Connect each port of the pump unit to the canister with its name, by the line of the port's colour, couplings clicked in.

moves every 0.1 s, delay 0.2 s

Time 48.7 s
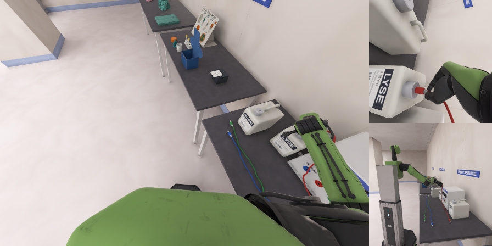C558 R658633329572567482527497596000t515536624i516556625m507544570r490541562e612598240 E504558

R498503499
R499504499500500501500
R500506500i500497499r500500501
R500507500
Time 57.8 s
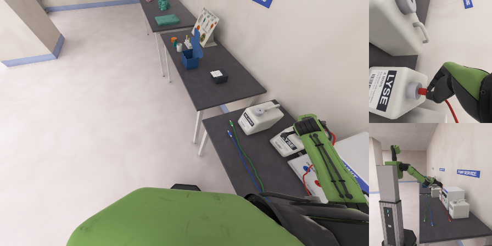C558 R658635329571568483526497596000t513538624i516556625m507544567r490542560e612599241 E504558

R502500500t502507498
R502499500
R502498500500500499500
R502497500r500500501
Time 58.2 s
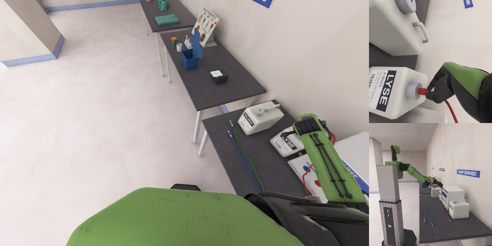C558 R658635329571568482527497596000t514538624i516555625m507544567r490542559e612599241 E504558

R501496500
hold
hold
R500497500
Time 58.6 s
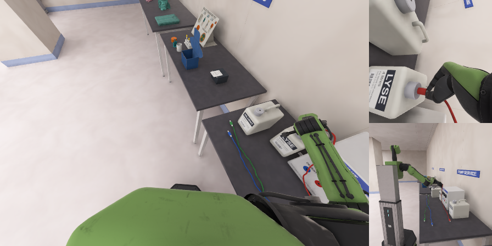C558 R658634329572567482527497596000t515538624i517555625m507544567r490542560e612599240 E504558

hold
Rm500500501
R500500500500500500500t500503499i500498500m500500502r500499501
R500503500t499496500i499506501m500499504r500499504
R500503499t499490500i498511501m500498504r500499505
Rt499489500i498512500m500499504r500499505
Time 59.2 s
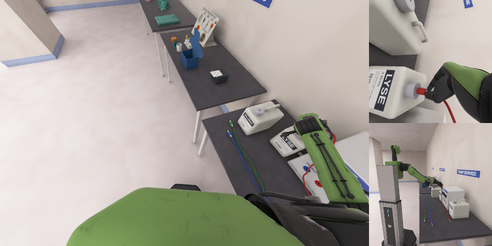C558 R658634329572567482526497596000t516537624i517555625m507544568r490541561e612599240 E504558

R500502500500500500500t500492500
R499500501t500497500i500503500m500501502r500500501
R495495502
R490489503m499501501
